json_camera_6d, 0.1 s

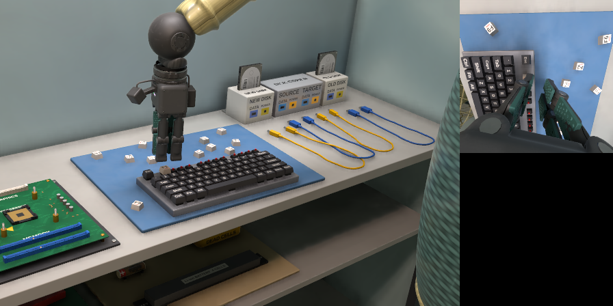R -126 -8 1264, -8 90 43, -30 -43 85, 22. Base. Camera 616, 8 -90 -43
{"arm": {"position": [-0.126, -0.008, 1.264], "rotation": [-0.950, 0.061, -0.305, -0.300, -0.435, 0.849], "gripper": 0.022}, "base": [0.000, 0.000, 0.000]}

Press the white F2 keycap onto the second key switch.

{"arm": {"position": [-0.145, -0.018, 1.272], "rotation": [-0.994, -0.102, 0.027, 0.069, -0.426, 0.902], "gripper": 0.022}, "base": [0.000, 0.000, 0.000]}
